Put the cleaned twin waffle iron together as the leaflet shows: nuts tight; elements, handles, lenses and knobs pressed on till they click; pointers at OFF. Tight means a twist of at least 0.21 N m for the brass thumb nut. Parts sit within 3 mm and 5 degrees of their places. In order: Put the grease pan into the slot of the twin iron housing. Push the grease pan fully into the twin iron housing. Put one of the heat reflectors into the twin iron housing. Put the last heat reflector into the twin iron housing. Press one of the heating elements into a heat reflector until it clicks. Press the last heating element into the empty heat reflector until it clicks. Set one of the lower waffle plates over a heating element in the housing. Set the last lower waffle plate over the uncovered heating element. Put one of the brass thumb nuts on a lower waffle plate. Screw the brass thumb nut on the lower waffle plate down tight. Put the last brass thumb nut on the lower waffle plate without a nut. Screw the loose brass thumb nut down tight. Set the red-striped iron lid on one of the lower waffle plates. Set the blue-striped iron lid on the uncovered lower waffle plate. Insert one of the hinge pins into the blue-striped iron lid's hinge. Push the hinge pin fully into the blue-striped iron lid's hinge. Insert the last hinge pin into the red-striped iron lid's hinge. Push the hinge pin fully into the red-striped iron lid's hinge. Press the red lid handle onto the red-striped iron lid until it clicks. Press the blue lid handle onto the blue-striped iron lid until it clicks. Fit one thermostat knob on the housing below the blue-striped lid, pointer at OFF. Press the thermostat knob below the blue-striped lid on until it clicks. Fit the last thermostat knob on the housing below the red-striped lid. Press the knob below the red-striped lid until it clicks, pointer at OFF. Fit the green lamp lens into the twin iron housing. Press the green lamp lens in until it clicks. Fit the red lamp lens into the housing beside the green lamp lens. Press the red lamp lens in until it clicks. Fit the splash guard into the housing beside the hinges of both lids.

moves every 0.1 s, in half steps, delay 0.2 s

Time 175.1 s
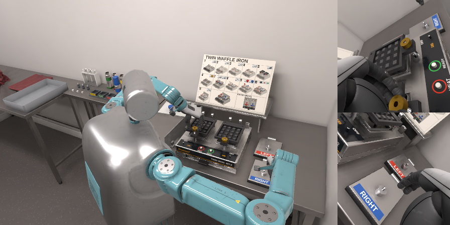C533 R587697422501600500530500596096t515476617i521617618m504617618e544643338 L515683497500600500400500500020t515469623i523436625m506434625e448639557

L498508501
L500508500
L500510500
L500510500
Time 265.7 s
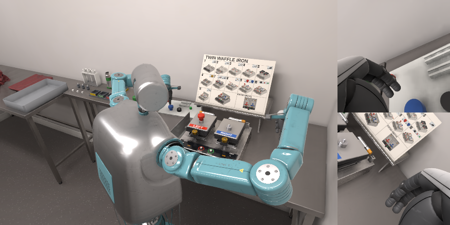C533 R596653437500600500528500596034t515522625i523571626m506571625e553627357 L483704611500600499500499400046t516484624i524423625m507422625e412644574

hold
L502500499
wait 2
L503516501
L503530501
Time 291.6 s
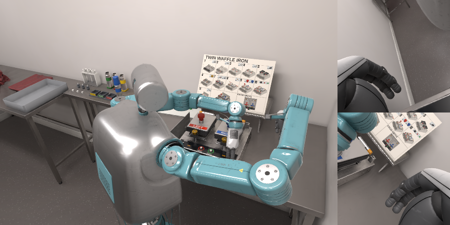C533 R595653437500600500528500596034t515522625i523571626m506571625e553627357 L553696455500600501526499597040t515481625i524426625m507425625e502649513

L503516501
L503520501
L500524500
L500526500t500499500
L501530502
L501534504
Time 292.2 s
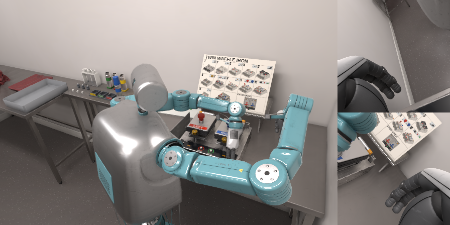C533 R595653437500600500528500596034t515522625i523571626m506571625e553627357 L553696455501600501526498597041t515481624i524426625m507425625e502649512

L501536504
L503502501498500501500
hold
hold
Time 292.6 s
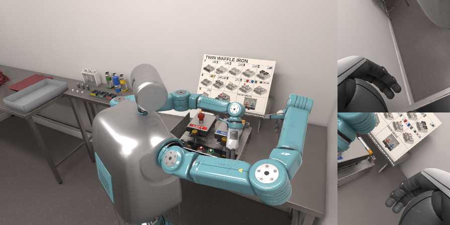C533 R595653437501600500528500596034t515522625i523571626m506571625e553627357 L553696455501600503526497597041t515481624i524426625m507425625e502649512

L498502501
L500502500496500501500
Lt501500500
L500498504
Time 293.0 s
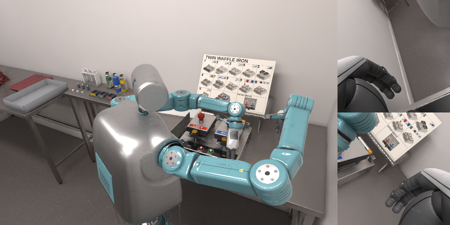C533 R595653437500600500528500596034t515522625i523571626m506571625e553627357 L553696455501600502526498597040t514481624i524426625m507425625e502649512

L499490509496502501500
L503488518496504501500
L507494529496506501500
L506504532498506501500
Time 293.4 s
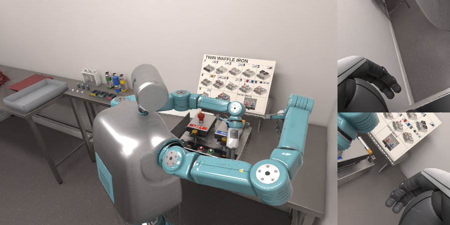C533 R596653437500600500528500596034t515522625i523571626m506571625e553627357 L553695456500600500527500596040t515481624i524426625m507425625e502649513

L505516524499504503500
L503522514
L500524504500502500500
L501520502t500494500i500505500m500506500
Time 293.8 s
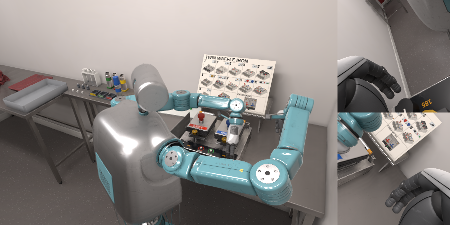C533 R596653437500600500528500596034t515522625i523571626m506571625e553627357 L554697462499600498530502595040t515481624i524426625m507425625e502651513

L500512500t500489500i500511500m500511500
Lt500495499i500502500m500502499
Lt501486496i499505498m499505497
Lt503474490i498511496m499511494
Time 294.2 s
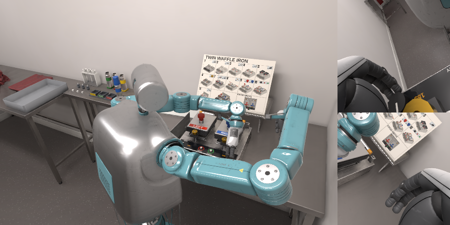C533 R596653437500600500528500596034t515522625i523571626m506571625e553627357 L554700462499600498531502595029t515475625i524431626m507431626e501652513

Lt504466486i498517495m499516494
Lt504469487
Lt504468487i498518495m499518494
Lt504467486i498518495
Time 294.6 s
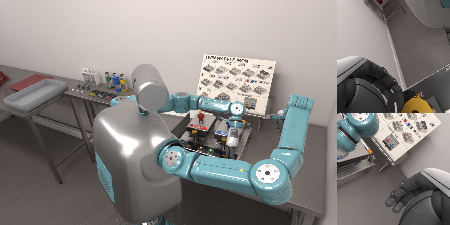C533 R596653437500600500528500596034t515522625i523571626m506571625e553627357 L554700462499600498531502595025t515471623i523431625m506431624e501652513

L501494497
hold
hold
L500496500500486500500
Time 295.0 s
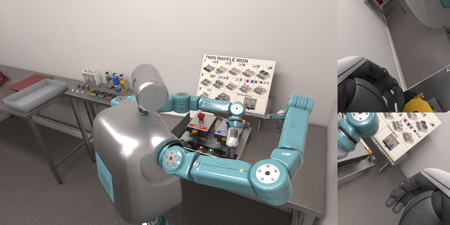C533 R596653437500600500528500596034t515522625i523571626m506571625e553627357 L554700462499600498531502595025t515472624i524433625m505432624e501652513

L500496500500472500500
L500494500500478500500
Le498490512
hold
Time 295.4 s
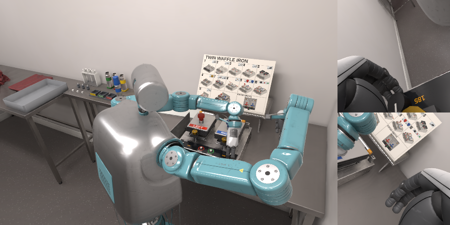C533 R596653437500600500528500596034t515522625i523571626m506571625e553627357 L554700462499600498519502598024t512472624i524433625m505432624e500653518

hold
L502494499500494500500
L502494499500492500500
L500494500502502499500t507466485m501515494
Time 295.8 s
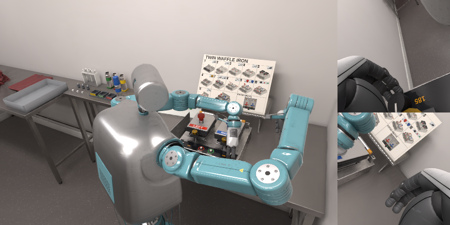C533 R596653437500600500528500596034t515522625i523571626m506571625e553627357 L554700462499600498517503599024t513472624i525433625m505433624e500652519

L500494500502516499500
L500494500500522500500
L500494500500522500500
L498494501502514499500
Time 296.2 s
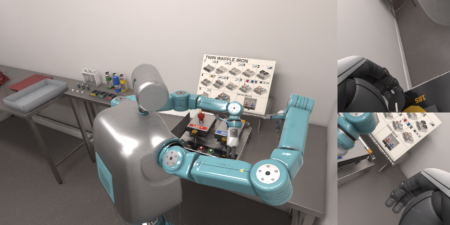C533 R596653437500600500528500596034t515522625i523571626m506571625e553627357 L554700462499600498525503597024t516472624i525433625m506433624e501652515

hold
hold
L500498500t502473490i498514496m499511496
Lt500491498i499505499m500504499
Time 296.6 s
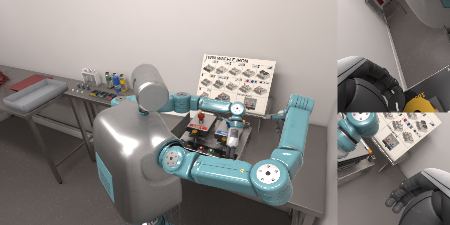C533 R596653437500600500528500596034t515522625i523571626m506571625e553627357 L554700462499600498531502595024t517472624i524433625m506433624e501652512

Lt500501500i500499500m500499500
L500496500m501500500
L500482500i500499500m500499500
L500462500t500500499i500499500m500499500
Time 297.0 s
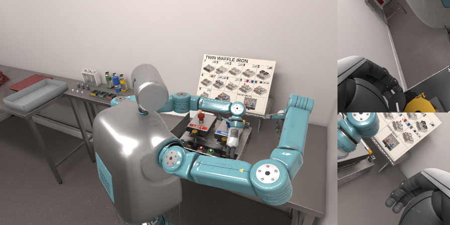C533 R596653437500600500528500596034t515522625i523571626m506571625e553627357 L554700462499600498531502595029t517475624i525431625m506431625e502652512

L498442501t500504500i500496500m500495500
L493430505500498500500t499508500i499494500m500493500e498460518
L473434519500490500500m500495500e484454567
L451446534501482502500t499504500e468460603
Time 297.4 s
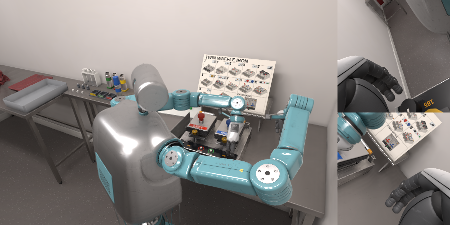C533 R596653437500600500528500596034t515522625i523571626m506571625e553627357 L554689462499600498530502595035t517478624i524427625m506427625e502646514

L429456550499474503500e451476625
L414466560499468503500e431488635
L404474573500462504500t499500501e413490634
L399480581500458504500e397488625
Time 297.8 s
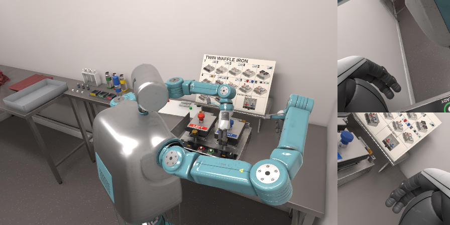C533 R596653437500600500528500596034t515522625i523571626m506571625e553627357 L540679472499600499512501599042t516482624i524424625m506425625e492639539

L400486589498454505500e378486615
L402490595498450505500
L409494601498448505500
L417498606498448505500
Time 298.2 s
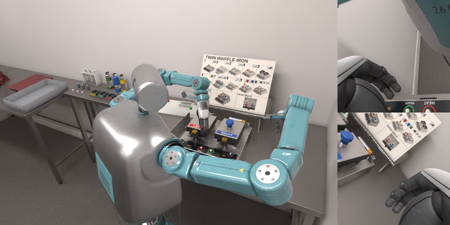C533 R596653437500600500528500596034t515522625i523571626m506571625e553626357 L519675491497600497478502598042t515482625i524424625m506425625e466636564

L427502613498446505500e342502546
R500500500 L435506618498444505500
L446508623498442505500
L459510628498440505500
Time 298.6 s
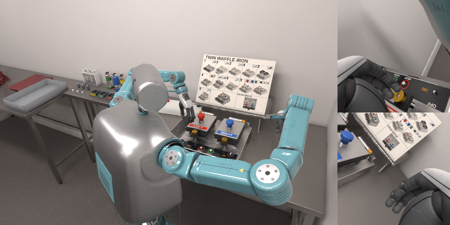C533 R596653437500600500528500596034t515522625i523571626m506571625e553627357 L503675515496600494441503581042t515481625i524424625m506425625e432638575

L473514631498440505500
L486518633497440503500
L501520633497442503500
L514522632499442503500
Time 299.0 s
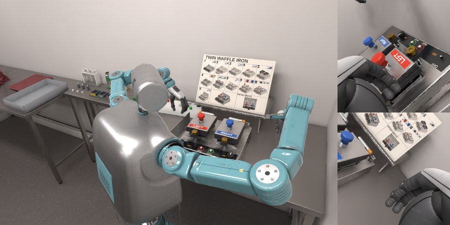C533 R596653437500600500528500596034t515522625i523571626m506571625e553627357 L496678542498599489412503547042t515481625i524424625m506425625e408642573

L526524630499444503500
L538526627498446501500e517496506
L547528623497448499500
L556530620499450498500
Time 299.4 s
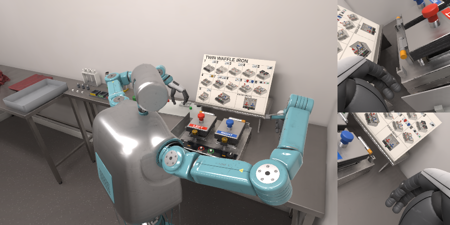C533 R596653437500600500528500596034t515522625i523571626m506571625e553627357 L501683570501599486400502507042t515481625i524424625m506425625e406643573

L563534615500452500500
L570536612500454500500
L574540606499456498500
L579546600499458498500
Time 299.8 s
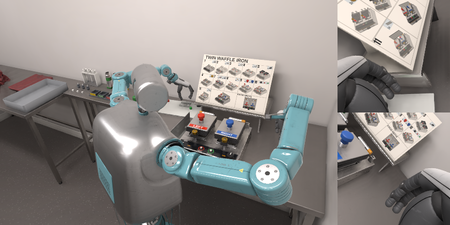C533 R596653437500600500528500596034t515522625i523571626m506571625e553627357 L514690595506599485404501471042t515481625i524424625m506425625e419644575

L577552590499464498500e605516495
L567560572501470497500e599520489
L550556551502480499500
L529542525502490499500
